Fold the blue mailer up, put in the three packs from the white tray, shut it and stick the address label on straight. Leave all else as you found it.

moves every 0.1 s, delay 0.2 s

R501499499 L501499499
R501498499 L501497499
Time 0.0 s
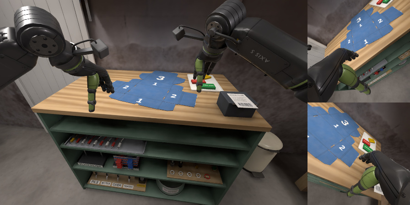C532 R542547364500600500520500598096t515488623i521606624m504606625r487607622l472604602e587531291 L458553343500600501481501402096t515512623i521394624m504394625r487393622l472396602e389539296 E511532

R500494498e500495500 L501494499e500495500
R500488498e500489500 L501488498e500489500
R501483499e500485500 L501483498e500485500
R501480499e500482500 L501480499e500482500
R501476499e499478500 L500476499e501479500
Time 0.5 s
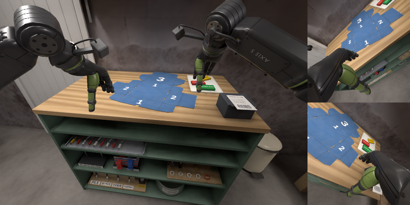C532 R542547364500600500520500598096t515488623i521606624m504606625r487607622l472604602e586532291 L458552343500600501481500402096t515512623i521394624m504394625r487393622l472396602e389540296 E511532

R501473499e498477500 L500473499e501477501
R501475498e499477500 L501474499e501477501
R501478498e500479500 L501478499e500479500
R501479499e500480500 L501479498e500480500
R501479499e499480500 L501478498e500480500
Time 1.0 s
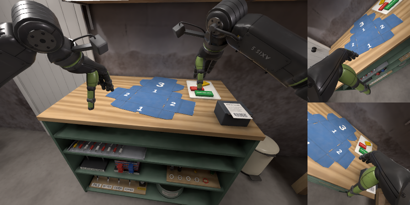C532 R542546364501600500520500598096t515488623i521606624m504606625r487607622l472604602e586532291 L458551343500600500481500402096t515512623i521394624m504394625r487393622l472396602e390540296 E511532

R500480499e499481500 L501479499e500481500
R501480498e500482501 L501481499e500482500
R501479498e500481501 L501480499e500481500
R501480499e500480500 L501479499e500480500
R501479499e499480500 L501478498e500480500
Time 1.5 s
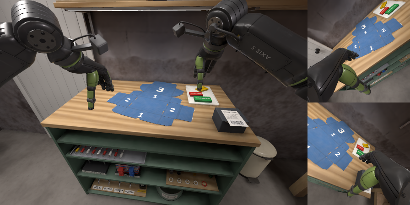C532 R542546364501600500520500598096t515488623i521606624m504606625r487607622l472604602e586532291 L458551343500600500481500402096t515512623i521394624m504394625r487393622l472396602e390540296 E511532

R501479499e500481500 L501480498e500481500
R501479498e500481501 L501479499e500481500
R501479498e500480500 L500479499e500480500
R501480499e500480500 L501479498e500481500
R501479499e499480501 L501479498e500480501
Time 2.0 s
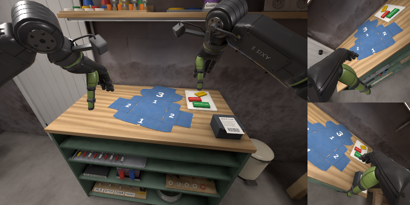C532 R542546364501600500520500598096t515488623i521606624m504606625r487607622l472604602e586532291 L458551343500600501481500402096t515512623i521394624m504394625r487393622l472396602e390540296 E511532

R501477498e499479501 L501477499e501479501
R501478498e499479500 L501477499e500479500
R500481498e500482500 L501480498e500481500
R501482498e500483501 L501482498e500482500
R501483499e501483501 L501484499e499483500
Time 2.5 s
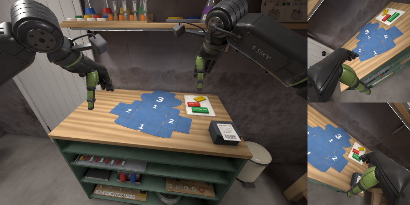C532 R542546364500600500520500598096t515488623i521606624m504606625r487607622l472604602e586531291 L458551343500600501481500402096t515512623i521394624m504394625r487393622l472396602e390539295 E511532

R501488499e501487501 L501488499e499486499
R501493498e501493501 L501492498e500492499
hold
hold
hold
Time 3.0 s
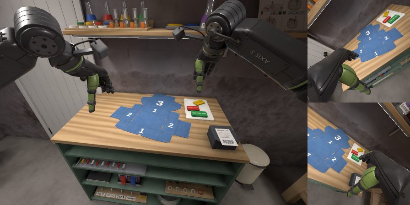C532 R542548364500600500520500598096t515488623i521606624m504606625r487607622l472604602e587532291 L458553342500600500481500402096t515512623i521394624m504394625r487393622l472396602e389539295 E511532

hold
L501498499
B501502499
B505507498
L500499499 B511515495
B517524492
B523532489
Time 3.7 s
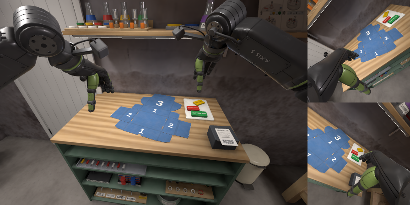C532 R542547364500600500520500598096t515488623i521606624m504606625r487607622l472604602e586531292 L458552343500600501481501402096t515512623i521394624m504394625r487393622l472396602e388539296 E511532

B528538487
B532543485
B536548483
B538551482
B539553481
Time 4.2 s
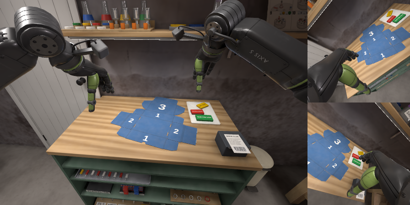C532 R542548364500600500520500598096t515488623i521606624m504606625r487607622l472604602e586532291 L458553343500600500481500402096t515512623i521394624m504394625r487393622l472396602e389540296 E511532

B539553481
B539553481
B538551482
B535547484
B531542485
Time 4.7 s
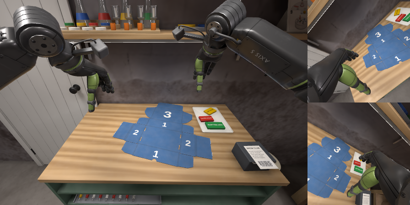C532 R542547364501600500520500598096t515488623i521606624m504606625r487607622l472604602e587531291 L458553342500600500481500402096t515512623i521394624m504394625r487393622l472396602e389539295 E511532

B526537487
B522530489
B516522492
B510514495
B504506498
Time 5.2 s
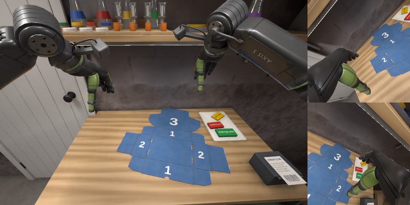C532 R543547363501600500520500598096t515488623i521606624m504606625r487607622l472604602e588531289 L459553342500600500481500402096t515512623i521394624m504394625r487393622l472396602e390539294 E511532

hold
hold
hold
hold
hold
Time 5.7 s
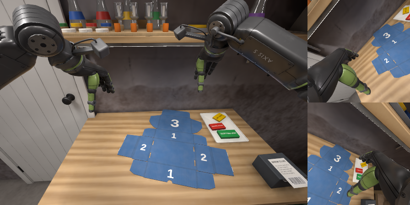C532 R543547363500600500520500598096t515488623i521606624m504606625r487607622l472604602e587531290 L459552342500600501480501402096t515512623i521394624m504394625r487393622l472396602e389539295 E511532

hold
hold
hold
hold
E499501
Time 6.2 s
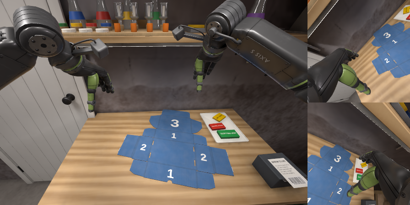C532 R542547364501600500520500598096t515488623i521606624m504606625r487607622l472604602e587531290 L458553342500600500481500402096t515512623i521394624m504394625r487393622l472396602e389539295 E511532

E490516
E475542
E462566
E458572
E467556
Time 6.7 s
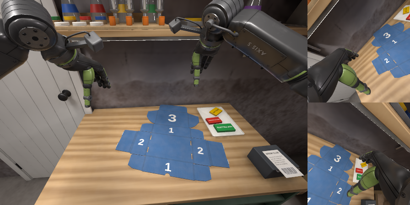C536 R537546366500600500516500599096t515488623i521606624m504606625r487607622l472604602e584530294 L454551341500600500484500401096t515512623i521394624m504394625r487393622l472396602e386538291 E509536

hold
L501499499
hold
hold
hold
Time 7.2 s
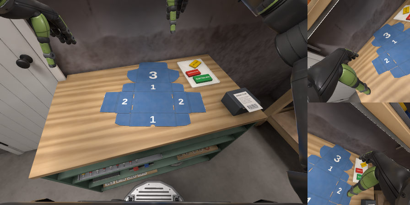C551 R515541373501600500501500600096t515488623i521606624m504606625r487607622l472604602e573525310 L437546336500600500500500400096t515512623i521394624m504394625r487393622l472396602e378533277 E500551

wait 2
R501500499
R500501498499500501500
R498504497498500503500
R495506496497499505500
R494509496496499506500e501503501
R492511495495500508500e503502500
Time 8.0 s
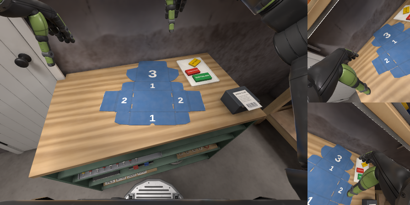C551 R514542373499600498500502600096t515488623i521606624m504606625r487607622l472604602e573526311 L437546336500600500500500400096t515512623i521394624m504394625r487393622l472396602e378533276 E500552

R490512493493500510500e503506501
R488515491491500511500e502508502
R486516490490500513500e503510502
R484516488489501515500e503512503
R483516486487502516500e506513501
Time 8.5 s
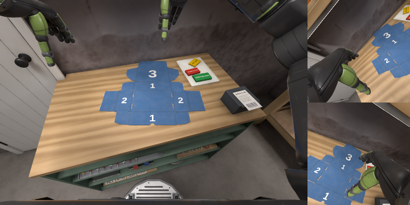C551 R508549370483598487498513599096t515488623i521606624m504606625r487607622l472604602e575529311 L437546336500600500500500400096t515512623i521394624m504394625r487393622l472396602e378533276 E500552

R482515484485502518500e505513502
R481515483483503519500e505514502
R480513482480505520500e507515500
R481509482478507521500e506516501
R482506483476508522500e506517501
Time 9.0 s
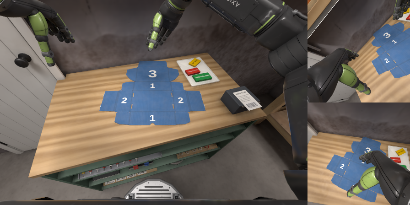C551 R495558361450577461493541591096t515488623i521606624m504606625r487607622l472604602e579537312 L437546336500600500500500400096t515512623i521394624m504394625r487393622l472396602e378533276 E500552

R483503484474509522500e508517499
R485500486471511522500e509519498
R487495489469512523500e509519498 Le500501501
R490490495467513523500e509519498
R494482502468515524500e509516497
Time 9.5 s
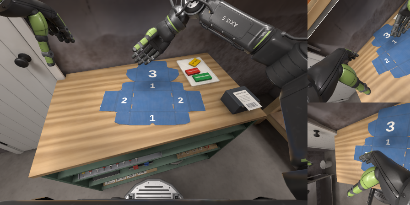C551 R484559352421531447484572567096t515488623i521606624m504606625r487607622l472604602e583544311 L437546336500600500500500400096t515512623i521394624m504394625r487393622l472396602e378533276 E500552

R497469511470517527500e510511496
R503453521473520529500e511505495 Le501501501
R511439528477521530500e511498495
R519433531482522529500e512493495
R527433532484523527500e511490494 Le500501501
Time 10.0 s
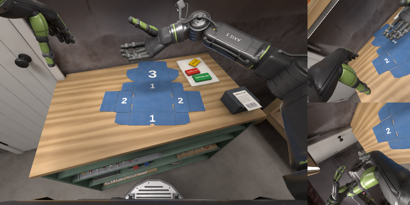C551 R480543358410463476457586528096t515488623i521606624m504606625r487607622l472604602e589551309 L437547336500600500500500400096t515512623i521394624m504394625r487393622l472396602e378533276 E500552

R534439532484523526500e511490494 Le501502502
R540445531483523525500e510489494
R545455530480523524500
R549466527478523522500
R552473524477523521500e512488491
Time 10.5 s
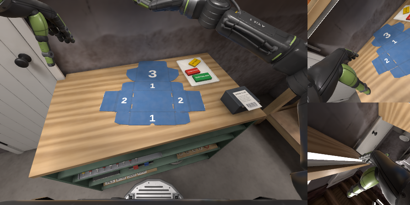C551 R496508378442424529429564528096t515488623i521606624m504606625r487607622l472604602e595546306 L437546336500600500500500400096t515512623i521394624m504394625r487393622l472396602e378533276 E500552

R561478528476525521500i500487506m509492503e509491493
R568485531476528519500i498480509m514483506r503499501e506494495
R570494531476530517500i496476510m516472511r507496501e503497497
R568506530474530514500i495474510m515466513r510493502e500501500
R562520525472529510500i495474509m513463511r512490503e497503503
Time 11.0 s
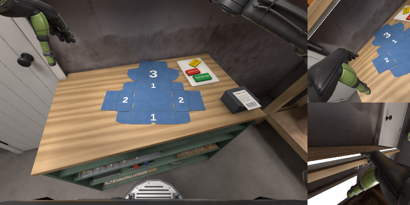C551 R521502389483439577418552524096t515488623i525621617m492632614r479612620l470604602e605538302 L437546337500600501500501400096t515512623i521394624m504394625r487393622l472396602e380533280 E500552

R551537517469525507500i499489503m508465507r510490504e498505503
R539551505466520503500i500506498m501486501r512489504e499505502
R523557491465512504500i501512497m497507500r503496501e501509501
R509562481465504509500i501512497m496514499r498502499e500518503
R498563484470499515500m497512499r496504499e497528506
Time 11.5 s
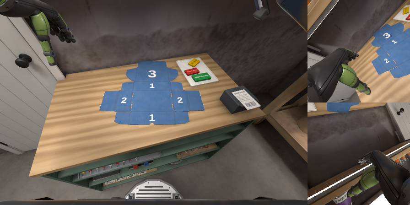C551 R549518391520492598419555521089t515488623i520594628m508591626r491604623l472604602e607538296 L437547338500600500500500400096t515512623i521394624m504394625r487393622l472396602e378533277 E500552

R493558492476498518500m498506499e496535507
R492555499479498518500e493538506
R492552501481498518500e494534503
R493551499482499518500e496534499
R494546495484500518500e496532498
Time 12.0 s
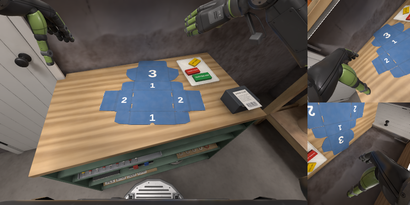C551 R548553386512547587407536494096t515488623i521605624m504606626r488606622l472604602e606553298 L437546336500600501500501400096t515512623i521394624m504394625r487393622l472396602e378533277 E500552

R496540492485500517500e496531496
R498537492486501516500e496528495
R498536492486501515500e495527494
R499532492487502514500e495526493
R500530492488502513500
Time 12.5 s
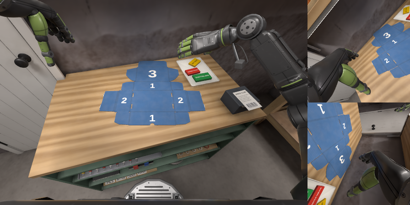C551 R544580382492573568401500488096t515488623i521605624m504606625r488606622l472604602e605570295 L437546336500600500500500400096t515512623i521394624m504394625r487393622l472396602e378533276 E500552

R500527492489502512500
R501523492491503511500
R502520492492503510500e497518492
R503518493493502509500
R502516494494502508500
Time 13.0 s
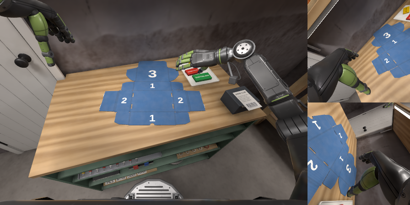C551 R543598377473582551404472496096t515488623i521605624m504606625r488606622l472604602e603584289 L437546336500600500500500400096t515512623i521394624m504394625r487393622l472396602e378533276 E500552

R501513495494502506500
R501510495495502505500
R501507496497501504500
R501504497498501502500
R501501498
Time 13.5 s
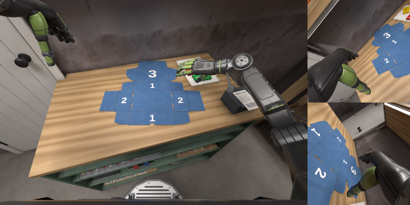C551 R544606375465583543408460502096t515488623i521605624m504606625r488606622l472604602e603589287 L437546336500600500500500400096t515512623i521394624m504394625r487393622l472396602e378533277 E500552

R501500498500500500500
hold
hold
hold
hold
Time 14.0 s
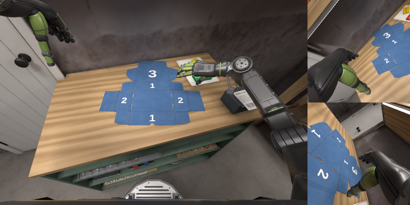C551 R544607374463583542409458504096t515488623i521605624m504606625r488606622l472604602e603590286 L437546336500600500500500400096t515512623i521394624m504394625r487393622l472396602e378533277 E500552

hold
R500498498
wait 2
R500500501500500501500 L502505504502504500500
R500502502t500506501i500494501m500495500r500495500l500497502 L504513510505509500500t500497501i500503501m500504500r500504500l500503501
R500504504500499501500 L505521516507514500500t500492502i500504501m500502500
R500505505501499502500t500507501i500494501m500495500r500495500l500497502 L506527520509518499500t500496501m500504500r500504500l500502501
